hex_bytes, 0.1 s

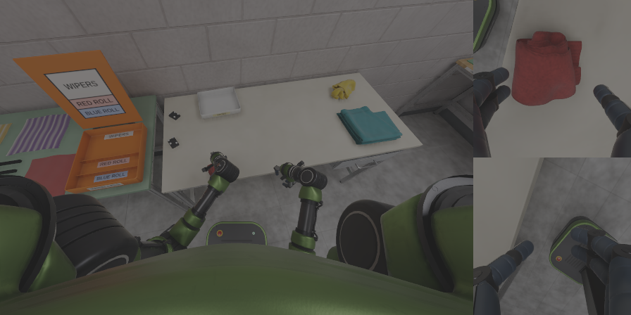R 230 763 286, -2 99 14, 65 12 -75, 43, tips 0 -30 145, 12 29 147, -12 29 147. L -99 765 353, -13 97 23, -47 -26 85, 99, tips 0 59 146, 12 -57 147, -12 -57 147. Base. Head 0 62. Camera 1645, 0 88 47, 100 0 0

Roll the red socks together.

800800800800800800AAB8008008008008008008008008008117EE85B80E7F17E431B800800800800800800800800800800800800800800
